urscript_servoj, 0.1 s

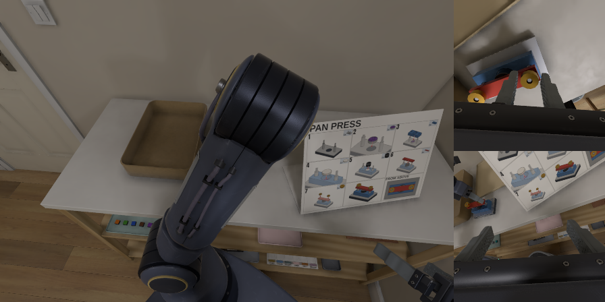R joints 7 -29 2 140 33 43 131, 306 -150 255, 52 56 -64, 42 -82 -38, 110. L joints -50 41 -74 116 28 47 139, 388 265 90, 0 0 -100, -8 -100 0, 34. Torso joints 497. Base. Head 38 51. Camera 31 46 686, 50 39 -78, 62 -79 0
servoj([0.1292, -0.5014, 0.0295, 2.4365, 0.5839, 0.7427, 2.2911]) # right
rq_move(0) # right
servoj([-0.8649, 0.7113, -1.2935, 2.0295, 0.4812, 0.8174, 2.4317]) # left
rq_move(177) # left
set_torso([0.497])
set_base([0.000, 0.000, 0.0000])
set_head([0.6647, 0.8865])

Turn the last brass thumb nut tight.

servoj([-0.8679, 0.7102, -1.2959, 2.0309, 0.4787, 0.8183, 2.4320]) # left
rq_move(209) # left
set_base([0.000, 0.000, -0.0003])
set_head([0.6619, 0.8865])
